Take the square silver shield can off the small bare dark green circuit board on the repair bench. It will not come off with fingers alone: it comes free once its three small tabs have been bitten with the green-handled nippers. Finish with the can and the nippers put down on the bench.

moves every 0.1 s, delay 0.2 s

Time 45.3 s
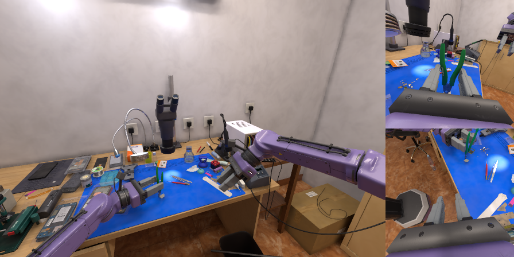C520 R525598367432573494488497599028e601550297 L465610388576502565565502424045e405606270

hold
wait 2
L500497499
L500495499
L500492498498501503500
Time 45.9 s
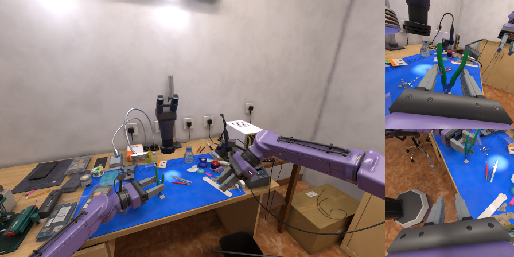C520 R525598367432573494488497599028e601550296 L465611388576502565565501424055e406607270

L499492496496501507495
L497494493491503514500
L494499489487504520496
L491503487484505525500
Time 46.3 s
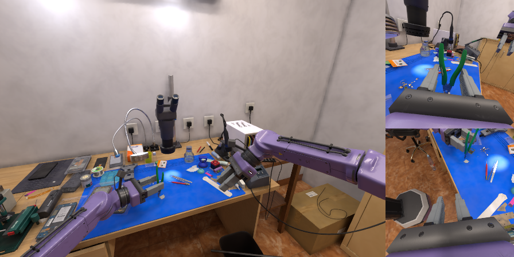C520 R525598367432573494488497599028e601550296 L465609387576507564564502424051e404604270

L489506485482505528496e499444502
L487507484481505529500e507447503
L487508483480504530494e514454505
L486512482480504530500e520461507
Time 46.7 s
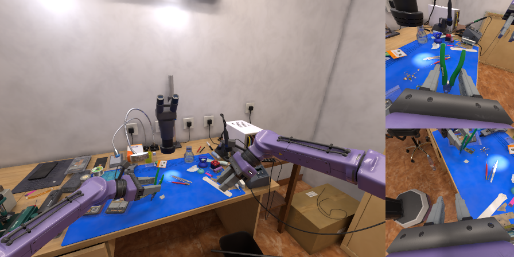C520 R525598367432573494488497599028e601550297 L463610383574538556559505419046e401588271

L486516481481505530492
L484521480481505530500
L483523479481505530490
L483523479480505530500
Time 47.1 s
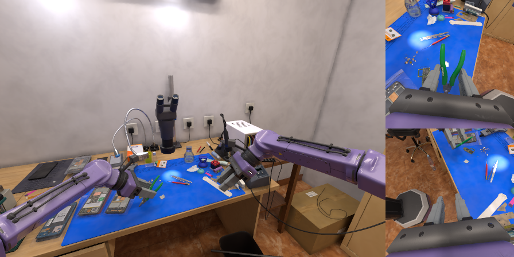C520 R525598367432573494488497599028e601550297 L458614377558571541553506415045e406574273

L483522479481505529500
L485522479481506528500
L486521480483505526500
L489519484486504521500
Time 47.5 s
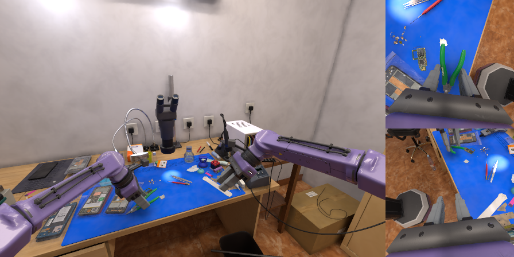C520 R525598367432573494488497599028e601550297 L452623369529594518546503411045e420569277

L493517489491503514500
L497513494495502508500
L499510497
hold
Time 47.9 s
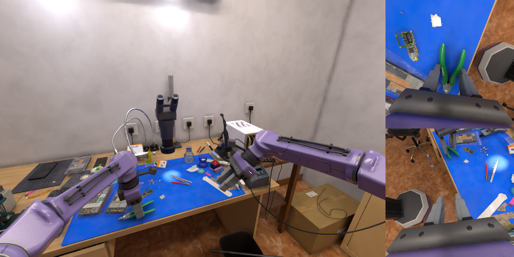C520 R525598367432573494488497599028e601550296 L449628365511599505542500409045e428571280

hold
hold
L501502500499500499511
hold
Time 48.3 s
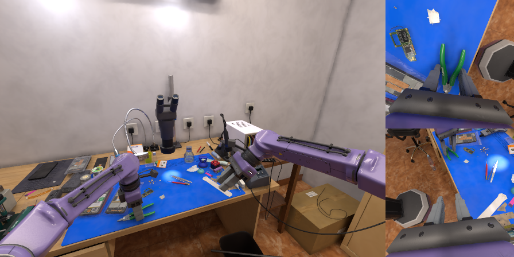C520 R525598367432573494488497599028e601550297 L449629365509600504542500409045e430572280

hold
L500500500500500500500
L500500500500500500508
hold
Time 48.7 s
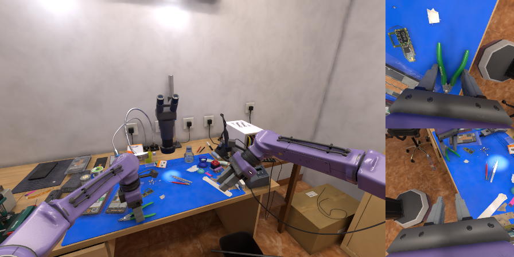C520 R525598367432573494488497599028e601550297 L449630365510600503542499409057e430573280

L500500500500500500505
hold
L500500500500500500516
hold
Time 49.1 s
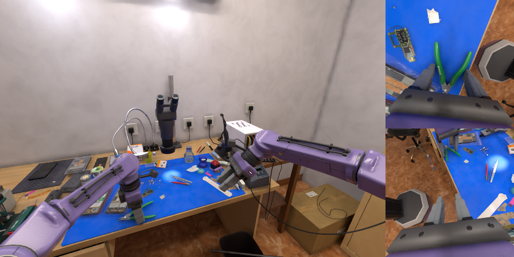C520 R525598367432573494488497599028e601550297 L449630365509600503542499409070e430573281

L500499500
L500494500
L500486499
L500473498
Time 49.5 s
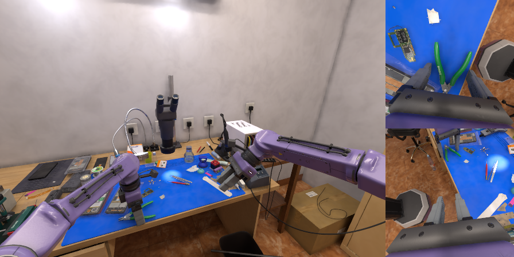C520 R525598367432573494488497599028e601550297 L449630365509600503542499409086e430573280

L501462495
L503452491e495476492
L505448486e491472490
L505453484e489473489
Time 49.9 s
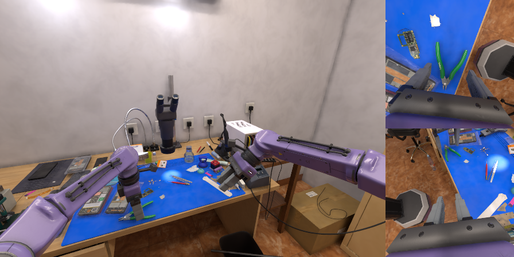C520 R525598367432573494488497599028e601550296 L449621364509600503542499409086e431570280

L504462486e491479489
L503477491
hold
L500497498
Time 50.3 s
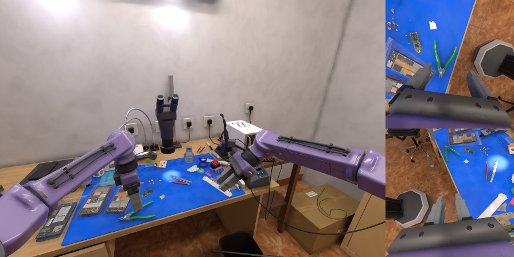C520 R525598367432573494488497599028e601550297 L451606360509600503542499409086e428561277

L500499499500500500500
hold
hold
L500500500
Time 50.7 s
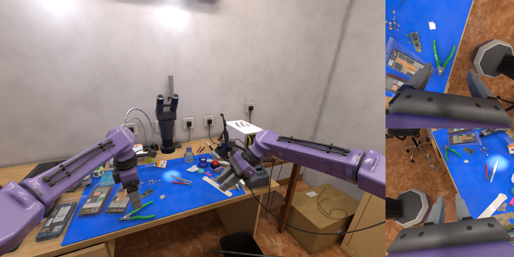C520 R525598367432573494488497599028e601550296 L451605359509600503542499409086e427559276

R500500500500500500540
R500500500500500500540
R500500500500500500540
R500500500500500500525
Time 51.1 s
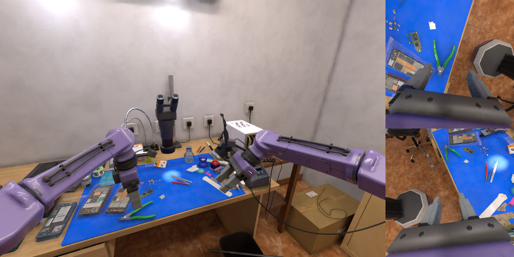C520 R525598367432573494488497599058e601550296 L451605359509600503542499409086e427559276

hold
hold
hold
hold
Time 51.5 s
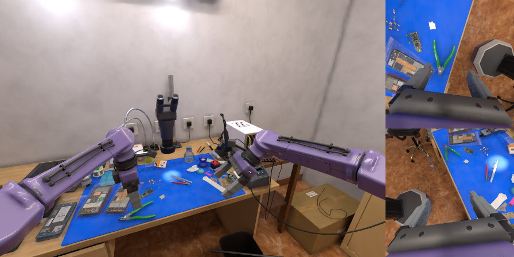C520 R525598367432573494488497599094e601550297 L451605359509600503542499409086e427559276

hold
hold
hold
hold
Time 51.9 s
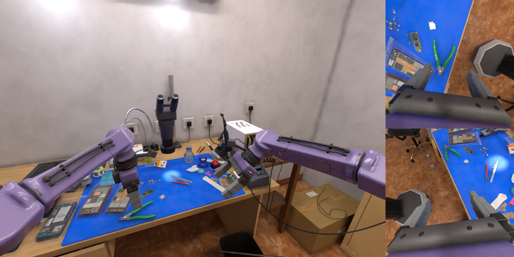C520 R525598367432573494488497599094e601550297 L451605359509600503542499409086e427559276

hold
hold
hold
hold
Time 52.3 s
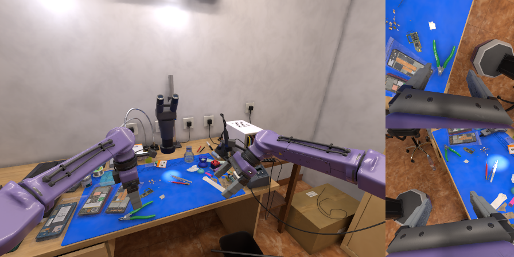C520 R525598367432573494488497599094e601550297 L451605359509600503542499409086e427559276

done
